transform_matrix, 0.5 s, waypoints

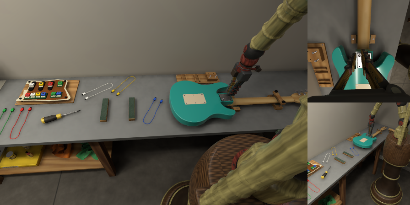R 544 -154 107, 0 1 -100, -100 -5 0, 17. Base. Camera -89 362 832, 62 -7 -78, -7 -100 3
matrix: 0.046 -0.999 -0.005 0.544 -0.999 -0.046 0.005 -0.154 -0.005 0.004 -1.000 0.107; gripper: 0.017
base: 0.000 0.000 0.000

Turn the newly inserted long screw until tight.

matrix: 0.859 -0.512 -0.007 0.550 -0.512 -0.859 0.002 -0.153 -0.007 0.002 -1.000 0.106; gripper: 0.000
